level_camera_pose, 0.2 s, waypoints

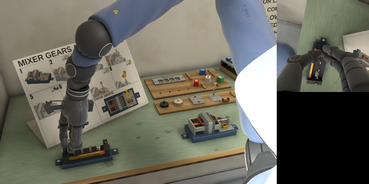R -231 598 748, -26 97 2, -37 -12 92, 2, tips 0 -14 177, 15 8 177, -15 13 179. Base. Camera 662, -2 50 87, 100 5 0
R442650437474597502463488592002t500500500i500500500m500500500 B500500500

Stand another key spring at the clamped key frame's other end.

R442651437474597502463488592000t500504499i500501500m500495499
